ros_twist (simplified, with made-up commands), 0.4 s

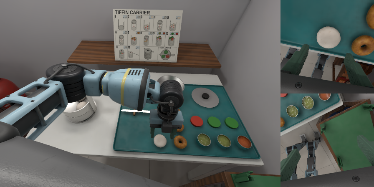R 368 -342 318, 0 -1 -100, 0 -100 1, 110. L 393 -11 82, -20 -4 -98, 22 -98 -1, 68. Base. Head 16 49. Camera 178 21 572, 63 18 -76, 27 -96 0

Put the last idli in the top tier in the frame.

right_twist: {linear: {x: 0.000, y: 0.000, z: 0.000}, angular: {x: 0.00, y: 0.00, z: 0.00}}
right_gripper: {position: 0.110}
left_twist: {linear: {x: -0.001, y: 0.001, z: -0.004}, angular: {x: -0.01, y: 0.00, z: 0.00}}
left_gripper: {position: 0.068}
cmd_vel: {linear: {x: 0.000, y: 0.000}, angular: {z: 0.000}}
head: {pan: 0.00, tilt: 0.00}
